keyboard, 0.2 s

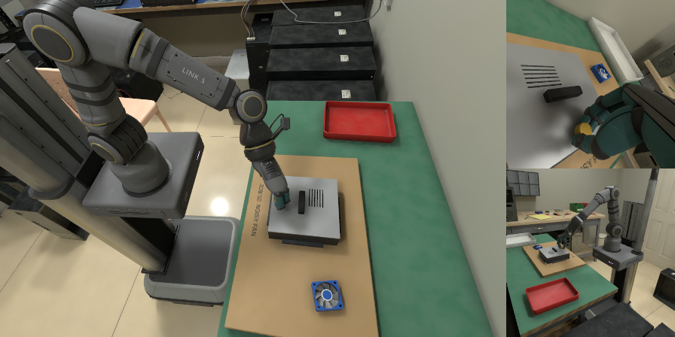R 2 499 295, 0 100 0, 34 1 -94, 12, tips 14 26 104, 19 51 105, 6 50 105. Base. Camera 574, -9 79 61, 99 11 0

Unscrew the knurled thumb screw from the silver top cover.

> f1 q18 x12
